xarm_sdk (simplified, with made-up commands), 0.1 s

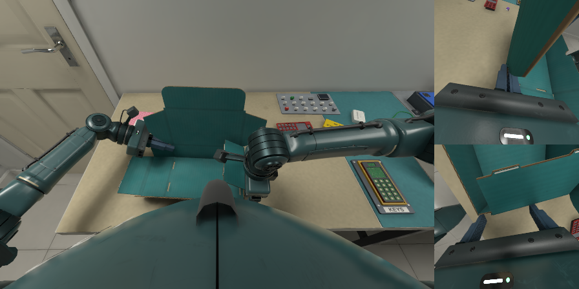R 330 -90 73, 17 -1 -99, 99 -4 17, 93. L 466 153 60, 0 -89 -45, -100 -1 1, 2. Base. Head 0 52. Camera 104 0 536, 62 0 -79, 0 -100 0
right.set_servo_cartesian([329.6, -90.3, 72.6, 170.4, 0.2, 87.5])
right.set_gripper_position(716)
left.set_servo_cartesian([466.2, 152.8, 60.3, 178.2, -63.1, -87.9])
left.set_gripper_position(19)
base.move(0.0, 0.0, 0.0)
head.move(0.0, 52.0)

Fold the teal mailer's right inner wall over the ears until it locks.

right.set_servo_cartesian([320.9, -101.6, 68.3, 167.2, 0.1, 89.0])
right.set_gripper_position(811)
left.set_servo_cartesian([466.2, 143.8, 56.0, 178.3, -61.9, -87.8])
left.set_gripper_position(4)
base.move(0.0, 0.1, 0.0)
head.move(0.1, 52.0)
